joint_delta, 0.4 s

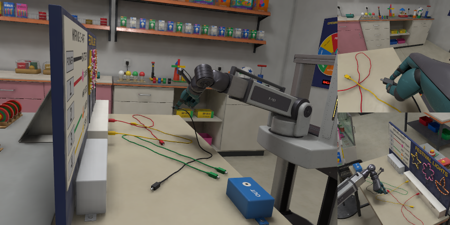R joints -10 105 72 -51 -109 137, 604 -70 134, 45 -36 -81, -64 -77 -1, 0, tips 16 33 122, 17 57 121, 7 33 70, -8 29 64, -17 31 57. Torso joints 470. Base. Camera 994 972 363, -31 -92 -23, -95 30 7

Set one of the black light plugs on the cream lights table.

R573419490522512596500t502516494i502488496m500500500r499500498l501500501 B500500500
